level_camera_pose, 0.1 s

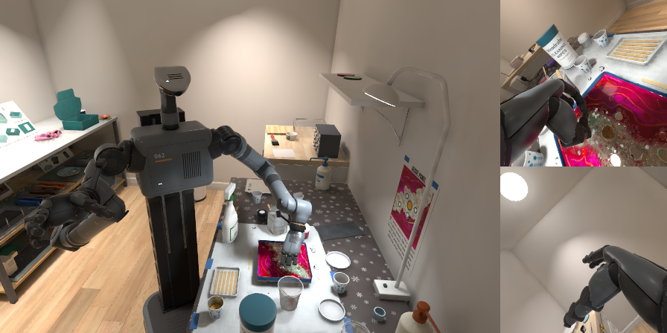R -325 330 461, 73 -7 -68, -67 -26 -69, 96, tips 17 -13 122, 29 106 123, 6 107 125, -18 107 121. L 165 822 880, 1 100 1, 34 -1 94, 0, tips 17 -33 108, 25 -55 109, 6 -44 69, -13 -41 62. Base. Camera 881, 1 42 91, 100 -2 0
R419583365573493432433474431096t500500500i500500500m500500500r500500500 L541706470501600501534499594000t500500500i500500500m500500500r500500500 B500500500

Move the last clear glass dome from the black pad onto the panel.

Lt501497499i500503499
